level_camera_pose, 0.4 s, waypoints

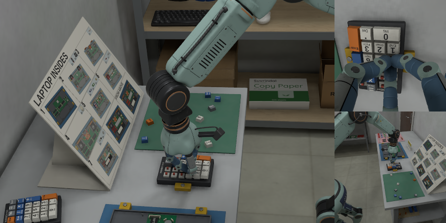R -24 909 1012, 12 98 14, -63 19 -75, 0, tips 0 -6 148, 8 5 147, -6 4 148. Base. Camera 960, -5 59 81, 100 8 0
R494727503512598514437519425000t500500500i500500500m500500500 B500500500

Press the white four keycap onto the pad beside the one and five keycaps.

R494726503512598515439519423000t500504498i496498498m505496497
